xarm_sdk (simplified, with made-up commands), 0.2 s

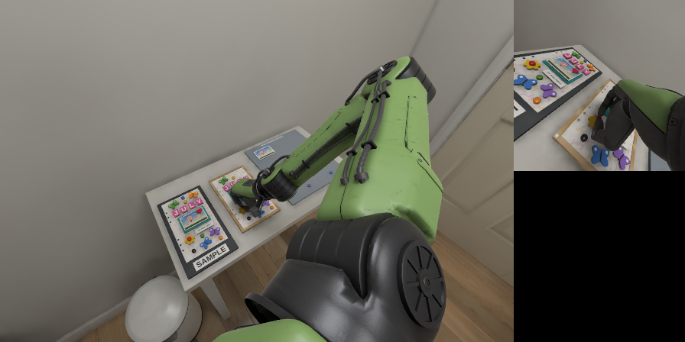R 367 -325 17, 3 5 -100, 100 -7 2, 1, tips 18 34 106, 19 56 108, 7 45 66, -10 42 58. Base. Head -51 48. Camera 99 -62 606, 42 -52 -75, -78 -63 0
arm.set_servo_cartesian([367.0, -325.0, 16.9, 178.7, -3.1, 85.8])
arm.set_gripper_position(12)
arm.move_thumb(17.7, 34.0, 106.5)
arm.move_index(19.2, 56.1, 107.8)
arm.move_middle(6.6, 44.7, 65.9)
arm.move_ring(-10.0, 41.7, 58.1)
base.move(0.0, 0.0, 0.0)
head.move(-51.2, 48.2)

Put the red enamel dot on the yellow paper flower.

arm.set_servo_cartesian([366.9, -324.9, 13.7, 179.0, -4.2, 86.8])
arm.set_gripper_position(0)
arm.move_thumb(17.7, 36.2, 105.2)
arm.move_index(19.6, 53.3, 106.0)
arm.move_middle(6.6, 44.7, 66.1)
arm.move_ring(-10.1, 41.7, 58.2)
base.move(0.2, 0.0, 0.0)
head.move(-51.1, 48.2)
